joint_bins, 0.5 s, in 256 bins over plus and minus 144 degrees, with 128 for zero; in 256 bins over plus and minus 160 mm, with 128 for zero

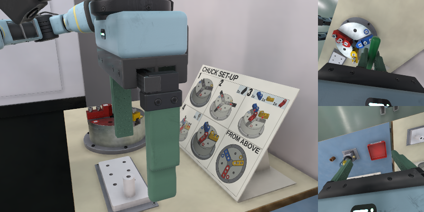R joints 4 113 16 125 -66 85 -142, 312 -388 300, 0 0 -100, 0 100 0, 110. L joints 103 60 -83 98 -87 99 152, 460 362 254, 1 -1 -100, 91 41 0, 17. Torso joints 509. Base. Camera 255 -598 413, 34 89 -31, 93 -36 -2

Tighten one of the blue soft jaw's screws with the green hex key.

128 128 128 128 128 128 128 255 128 128 128 128 128 128 127 0 128 128 128 128
